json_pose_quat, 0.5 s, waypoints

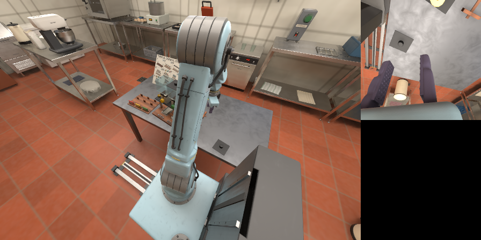R 109 -414 298, 0 0 -100, 57 -82 0, 42. Base. Camera -20 118 778, 34 -55 -76, -85 -52 0
{"arm": {"position": [0.109, -0.414, 0.298], "rotation": [0.001, 0.954, 0.299, 0.002], "gripper": 0.042}, "base": [0.000, 0.000, 0.000]}

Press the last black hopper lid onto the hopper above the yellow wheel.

{"arm": {"position": [0.005, -0.400, 0.131], "rotation": [0.001, 1.000, 0.031, 0.000]}}
